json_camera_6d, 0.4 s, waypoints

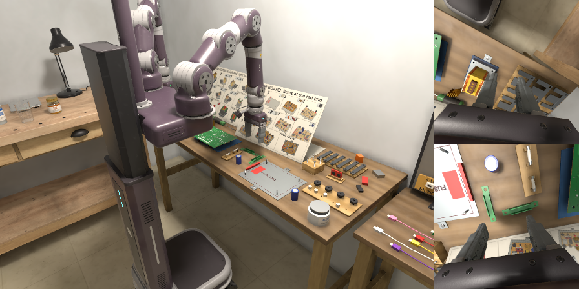R 171 -34 1293, 4 88 47, -62 -34 71, 71. L -275 -227 1564, 5 88 46, -81 -24 54, 36. Base. Camera 678, -5 -88 -47
{"right": {"position": [0.171, -0.034, 1.293], "rotation": [-0.783, 0.319, -0.533, -0.620, -0.341, 0.706], "gripper": 0.071}, "left": {"position": [-0.275, -0.227, 1.564], "rotation": [-0.589, 0.401, -0.701, -0.806, -0.238, 0.542], "gripper": 0.036}, "base": [0.000, 0.000, 0.000]}

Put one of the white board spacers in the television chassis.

{"right": {"position": [0.171, -0.034, 1.294], "rotation": [-0.783, 0.319, -0.534, -0.620, -0.340, 0.707], "gripper": 0.071}, "left": {"position": [-0.275, -0.227, 1.565], "rotation": [-0.589, 0.401, -0.702, -0.806, -0.237, 0.542], "gripper": 0.036}, "base": [-0.019, -0.119, -0.004]}
